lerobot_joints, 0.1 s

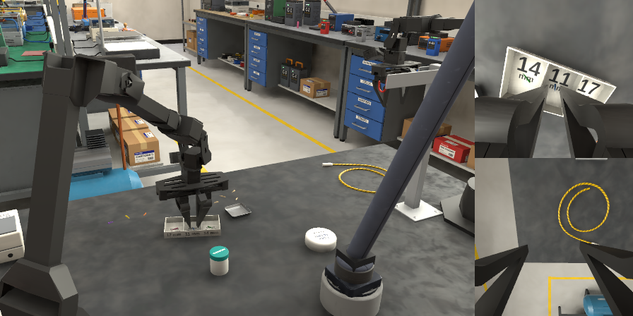R joints 0 -3 98 0 87 -1, 394 -469 198, -4 1 -100, -1 100 1, 66. L joints 50 21 102 -3 56 47, 333 155 16, 4 2 -100, 8 100 2, 15. Camera -417 434 513, 82 -42 -40, -46 -89 1
{"right_j1.pos": 0.0, "right_j2.pos": -3.0, "right_j3.pos": 98.5, "right_j4.pos": 0.3, "right_j5.pos": 86.8, "right_j6.pos": -0.9, "right_grip.pos": 100, "left_j1.pos": 50.1, "left_j2.pos": 21.3, "left_j3.pos": 102.3, "left_j4.pos": -2.8, "left_j5.pos": 55.7, "left_j6.pos": 47.2, "left_grip.pos": 23}

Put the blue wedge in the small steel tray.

{"right_j1.pos": 0.0, "right_j2.pos": -3.0, "right_j3.pos": 98.5, "right_j4.pos": 0.3, "right_j5.pos": 86.8, "right_j6.pos": -0.9, "right_grip.pos": 100, "left_j1.pos": 49.1, "left_j2.pos": 19.7, "left_j3.pos": 104.2, "left_j4.pos": -0.8, "left_j5.pos": 53.1, "left_j6.pos": 45.0, "left_grip.pos": 23}
